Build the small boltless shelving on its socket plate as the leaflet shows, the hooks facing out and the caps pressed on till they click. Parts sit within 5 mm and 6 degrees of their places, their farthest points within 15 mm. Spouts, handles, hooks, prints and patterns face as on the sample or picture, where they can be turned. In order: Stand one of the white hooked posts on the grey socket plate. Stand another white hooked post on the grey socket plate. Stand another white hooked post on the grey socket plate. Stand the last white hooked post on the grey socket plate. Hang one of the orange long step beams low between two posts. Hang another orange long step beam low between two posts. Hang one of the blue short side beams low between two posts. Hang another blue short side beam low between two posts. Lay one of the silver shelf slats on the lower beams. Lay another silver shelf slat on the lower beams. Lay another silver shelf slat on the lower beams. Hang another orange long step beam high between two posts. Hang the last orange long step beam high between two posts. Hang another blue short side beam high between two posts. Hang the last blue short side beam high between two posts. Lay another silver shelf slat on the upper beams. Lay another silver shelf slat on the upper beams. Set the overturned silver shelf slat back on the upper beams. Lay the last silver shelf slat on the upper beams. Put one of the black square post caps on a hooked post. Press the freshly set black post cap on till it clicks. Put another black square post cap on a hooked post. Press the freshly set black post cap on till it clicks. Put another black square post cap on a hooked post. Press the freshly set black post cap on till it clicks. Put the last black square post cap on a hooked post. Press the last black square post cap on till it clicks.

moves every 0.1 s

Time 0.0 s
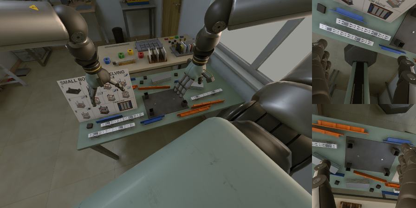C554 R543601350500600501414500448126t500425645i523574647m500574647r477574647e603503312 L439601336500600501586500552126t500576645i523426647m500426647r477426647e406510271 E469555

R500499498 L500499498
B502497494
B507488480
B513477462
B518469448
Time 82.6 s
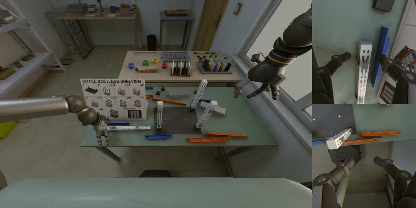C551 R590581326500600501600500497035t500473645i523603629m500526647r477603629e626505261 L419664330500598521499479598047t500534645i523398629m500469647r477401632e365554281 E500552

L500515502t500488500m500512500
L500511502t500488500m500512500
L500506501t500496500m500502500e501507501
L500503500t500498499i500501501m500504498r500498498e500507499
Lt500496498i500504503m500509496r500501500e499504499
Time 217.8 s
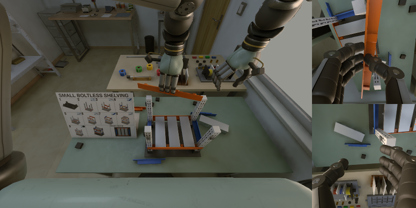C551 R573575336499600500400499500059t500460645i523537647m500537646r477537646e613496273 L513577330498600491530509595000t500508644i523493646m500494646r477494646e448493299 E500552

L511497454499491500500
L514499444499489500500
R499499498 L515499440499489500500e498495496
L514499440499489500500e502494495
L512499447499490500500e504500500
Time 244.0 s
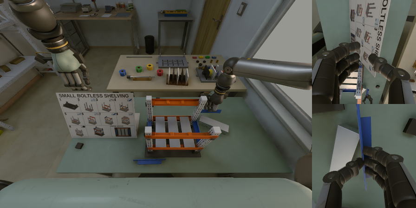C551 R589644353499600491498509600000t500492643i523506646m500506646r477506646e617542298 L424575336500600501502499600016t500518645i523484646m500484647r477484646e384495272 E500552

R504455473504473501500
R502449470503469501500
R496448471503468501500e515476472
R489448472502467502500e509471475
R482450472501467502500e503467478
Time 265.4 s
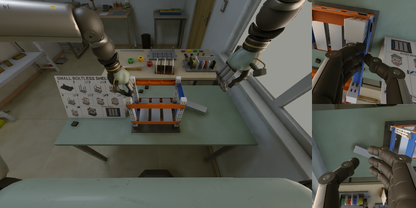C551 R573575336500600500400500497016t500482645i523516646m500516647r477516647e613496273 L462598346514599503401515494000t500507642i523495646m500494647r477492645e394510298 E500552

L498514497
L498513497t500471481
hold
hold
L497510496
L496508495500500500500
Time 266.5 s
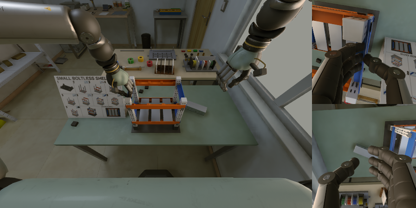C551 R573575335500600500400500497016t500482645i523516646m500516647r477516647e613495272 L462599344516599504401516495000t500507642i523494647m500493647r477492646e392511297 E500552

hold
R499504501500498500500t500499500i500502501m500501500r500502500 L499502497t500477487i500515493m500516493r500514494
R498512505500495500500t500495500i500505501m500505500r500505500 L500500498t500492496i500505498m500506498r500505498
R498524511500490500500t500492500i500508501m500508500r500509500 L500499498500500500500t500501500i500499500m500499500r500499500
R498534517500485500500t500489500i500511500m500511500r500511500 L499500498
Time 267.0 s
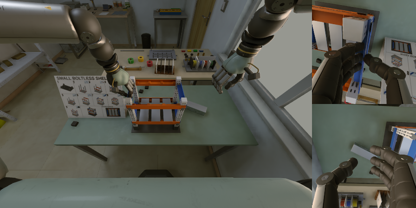C551 R573583339500600500401500486026t500477645i523521647m500521647r477522647e613497275 L462598344516599504401516494000t500508643i523492647m500491648r477490646e393511297 E500552

R498544522500480500500t500488500i500512500m500512500r500512500
R498550525501478500500t500487500i500512500m500512500r500512500e494524532 L499499499t500501499i500500499m500500499r500500499
R498553527501477500500t500487500i500512500m500512500r500512500e496534536 L499494499t500503499i500498499m500498499r500498499
R498554527501476500500t500487500i500512500m500512500r500512500e496540536 L499487499t500508501i500493499m500493499r500495500
R498555527501476500500t500487500i500512500m500512500r500512500e492539534 L499480499t500509502i500491499m500492499r500494500
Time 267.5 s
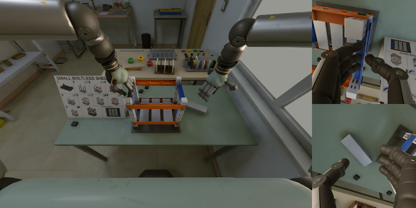C551 R572611354500600499416500446060t500460645i523539647m500539647r477539647e610512292 L462595344516599504401516494007t500512642i523488646m500487647r477487646e393510296 E500552

R498553527501477500500t500487500i500512500m500512500r500512500e489540532 L497478498i500493500m500494500r500496501
R497553527501477500500t500489499i500511499m500511499r500510499e487544531 L491481497500500501500t500503502i500497500m500498500
R497552527501477500500e485545528 L482486495499500502500
R498548524501479500500e484540523 L470486493499500504500t500500501
R498542521501481500500r500502500e483534519 L458483491499500505500
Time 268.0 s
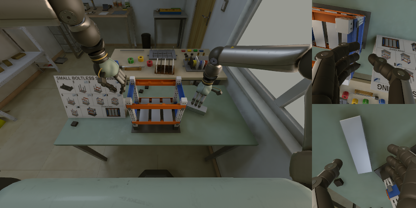C551 R571639368500600499445499417084t500449645i523551646m500551646r477550646e603534307 L452585342511599503401511494016t500517645i523483646m500484646r477484647e390505290 E500552

R498532514501486500500e486528514 L450479489499500506500e489483473
R499525508501492500500 L447478487499500507500e493480471
R500519503 L452478488499500507500t500501500e494486477
R500514500501499500500 L461483490499500506500e497489483
R500507500 L473489494499500504500e502488488
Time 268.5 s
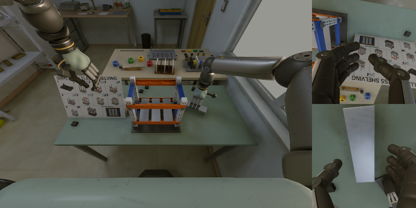C551 R570651372500600500454500411085t500448644i523551646m500551646r477551647e599544312 L427575337501600502400501494016t500518645i523483646m500484646r477484647e384498276 E500552

L484493496e505490492
L493496498500500502500
hold
R500499499 L500499499
hold
hold
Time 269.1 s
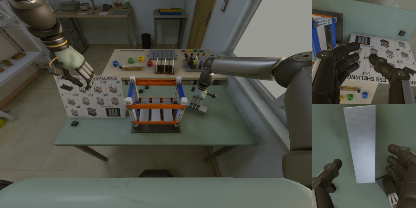C551 R571651372500600500454500411085t500448644i523551646m500551646r477551647e599544312 L424574336499600501400499494017t500518645i523483646m500484646r477484647e385495272 E500552

hold
hold
L501500498
hold
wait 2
R500504500500500501500t500505500i500496500m500495500r500496500
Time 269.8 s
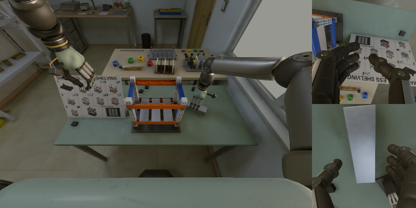C551 R570651372500600500454500411085t500448644i523551646m500551646r477551647e599544312 L424574336499600501400499494017t500518645i523483646m500484646r477484647e385495272 E500552

R500509501t500508500i500492500m500492500r500493500
R500512500t500511500i500489500m500489500r500490500
R500512499t500509500i500488500m500488500r500489500
R500511499500500500500i500488500m500488500r500488500
R500508499t500505500i500489500m500490500r500488500
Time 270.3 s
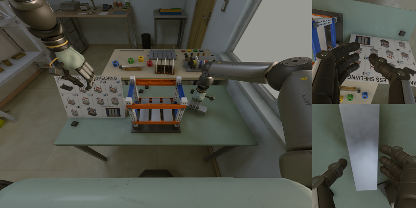C551 R570658373499600500454499411059t500459645i523536646m500536646r477537647e597548313 L424574336499600501400499494017t500518645i523483646m500484646r477484647e385495272 E500552

R500505499t500506500i500495500m500495500r500495500
Rt500504500i500496500m500496500r500495500
Rt500505500
Rt500506500i500497500m500497500r500496500
Rt500521495i500490498m500490498r500489498
Rt500534489i500482496m500482496r500482496
R500497499t500537486i500480495m500480495r500480494
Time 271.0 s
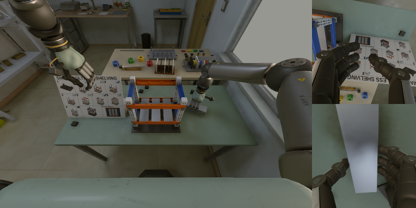C551 R570659373499600500454500411049t500465644i523531646m500531646r477531647e597549313 L424574336499600501400499494017t500518645i523483646m500484646r477484647e385495272 E500552

R500493499t500535487i500479495m500479495r500479494
R500486499t500532489i500481495m500481495r500481495
R500481498t500530491i500482496m500482496r500482496
R500481499t500528492i500484496m500484496r500483496
R501486499t500527493i500484497m500484497r500484497
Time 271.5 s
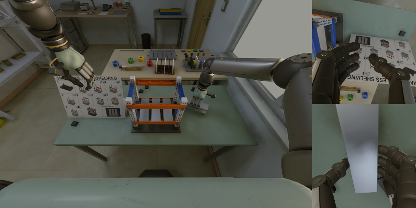C551 R570651373499600500454500411049t500465644i523531646m500531646r477531647e598545312 L424574336499600501400499494017t500518645i523483646m500484646r477484647e385495272 E500552

R500492499t500526493i500485497m500485497
Rt500525493r500485497
hold
Ri500486497m500486497
Rt500524494r500486497
hold
R500498499
R499493499500501500500
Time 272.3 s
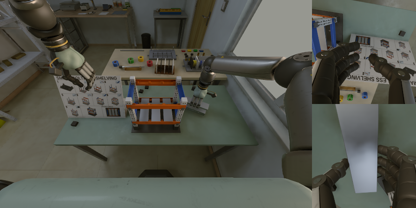C551 R570650373499600500454499411049t500464644i523531646m500531646r477531647e598544312 L424574336499600501400499494017t500518645i523483646m500484646r477484647e385495272 E500552

R496485498500503500500
R493472497500506500500
R489459497500509500500
R486448496500511500500
R484442496500512500500e493470497
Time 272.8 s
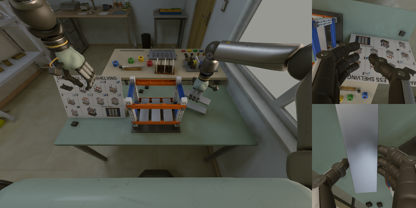C551 R565630372499600500441500419049t500464644i523531646m500531646r477531647e599536310 L424574336499600501400499494017t500518645i523483646m500484646r477484647e385495272 E500552

R484440496500513500500e487462497
R484439496499513500500e483458495
R484438496499513500500e480457493
R484440496500513500500e478458491
R482445495500512500500e476462490
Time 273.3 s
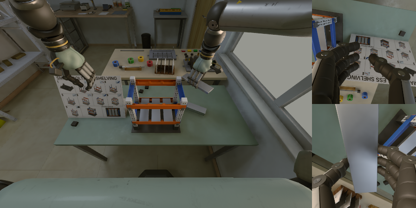C551 R556597370499600500423499436049t500464644i523531646m500531646r477531647e592513305 L424574336499600501400499494017t500518645i523483646m500484646r477484647e385495272 E500552

R480451494500510500500e473466491
R475456492500509500500e472470492
R468462490500508500500e471474493
R462472488499508500500e471481495
R459483486499509500500e474489499
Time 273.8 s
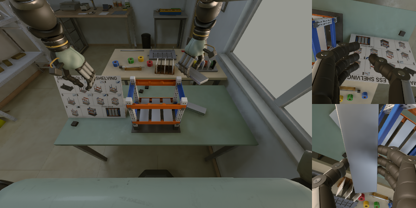C551 R539578365499600500414499450049t500464644i523531646m500531646r477531647e579497300 L424574336499600501400499494017t500518645i523483646m500484646r477484647e385495273 E500552

R456495484500512500500e478493501
R454507482500516500500e481500505
R450516480500519500500e481508510
R448520480500520500500
R450519481500520501500
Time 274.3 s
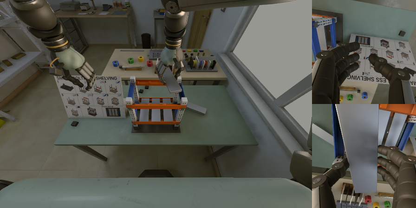C551 R511584356500600499402500480049t500464644i523531646m500531646r477531647e568498303 L424574336499600501400499494017t500518645i523483646m500484646r477484647e385495273 E500552

R455518482501519501500e476508508
R468515486501514500500e478503504
R479511490500509500500e485506505
R490510494500505501500e494508506
R498511498e499508505
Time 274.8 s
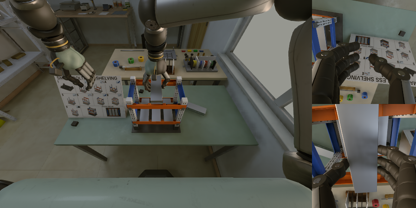C551 R498592351499600500400499500049t500464644i523531646m500531646r477531647e559502307 L424574336499600501400499494017t500518645i523483646m500484646r477484647e385495273 E500552

R502507499
hold
hold
R500499499
L501499499
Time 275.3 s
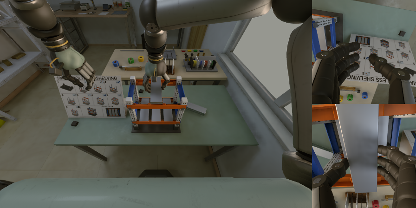C551 R498593351499600500400499500049t500464644i523531646m500531646r477531647e559503308 L424574336499600501400499494017t500518645i523483646m500484646r477484647e385495273 E500552

hold
hold
hold
R502499498
R503499498
hold
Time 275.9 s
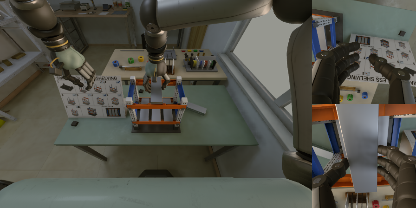C551 R498593351499600500400499499049t500464644i523531646m500531646r477531647e559503307 L424574337499600501400499494017t500518645i523483646m500484646r477484647e385495273 E500552

hold
hold
R500499497499500501500
R500499496497500501500
R501501497496500501500
R501504499496500500500
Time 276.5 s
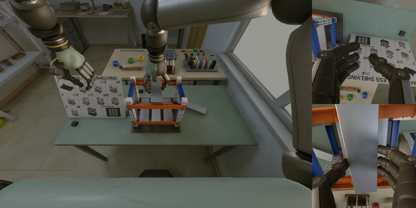C551 R498593350498600496400498500049t500464644i523531646m500531646r477531647e559504308 L424574337499600501400499494017t500518645i523483646m500484646r477484647e385495273 E500552

R501504502497500500500
R500502505
R501503503502500500500
R502505499504500500500
R502506496504500500500
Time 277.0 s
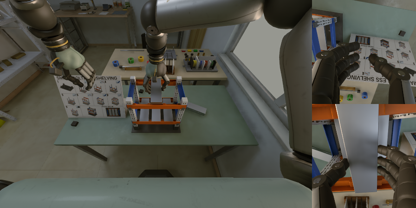C551 R498596351498600496400498500049t500464644i523531646m500531646r477531647e559505309 L424574336499600501400499494017t500518645i523483646m500484646r477484647e385495273 E500552

R501506495503500500500
R501506496
R501506498
R501504498
R501501497
